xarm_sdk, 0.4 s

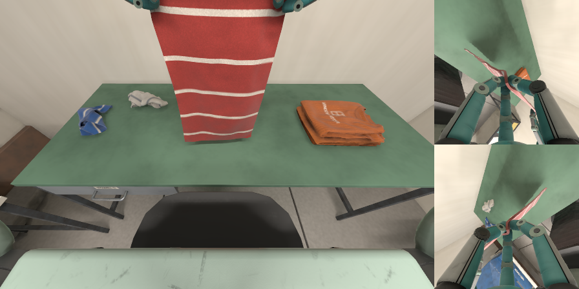R 476 -125 1320, 47 34 -82, -87 0 -50, 2, tips 0 -3 148, 10 8 147, -8 7 147. L 476 123 1320, 47 -34 -82, 87 -1 50, 0, tips 0 11 148, 5 -4 148, -5 -5 148. Base. Head 0 52. Camera 100 -1 1363, 61 0 -79, 0 -100 0
right.set_servo_cartesian([475.7, -124.6, 1319.6, -148.6, 17.1, -79.7])
right.set_gripper_position(11)
right.move_thumb(0.0, -3.3, 147.7)
right.move_index(9.6, 8.1, 147.3)
right.move_middle(-8.3, 7.0, 147.3)
left.set_servo_cartesian([475.9, 123.4, 1320.1, 148.4, 16.9, 79.5])
left.set_gripper_position(2)
left.move_thumb(0.0, 11.0, 147.7)
left.move_index(4.6, -4.1, 147.8)
left.move_middle(-4.9, -5.5, 148.2)
base.move(0.0, 0.0, 0.0)
head.move(0.0, 52.1)

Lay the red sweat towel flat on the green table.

right.set_servo_cartesian([475.3, -126.3, 1319.6, -148.6, 17.1, -79.7])
right.set_gripper_position(298)
right.move_thumb(0.0, 32.1, 119.4)
right.move_index(-29.6, -16.6, 107.9)
right.move_middle(29.0, -16.9, 108.5)
left.set_servo_cartesian([475.5, 122.9, 1320.2, 148.4, 17.0, 79.6])
left.set_gripper_position(321)
left.move_thumb(0.0, -25.0, 120.8)
left.move_index(-35.7, 20.8, 103.4)
left.move_middle(33.9, 19.2, 105.2)
base.move(-0.8, -103.1, 0.0)
head.move(-0.2, 52.0)
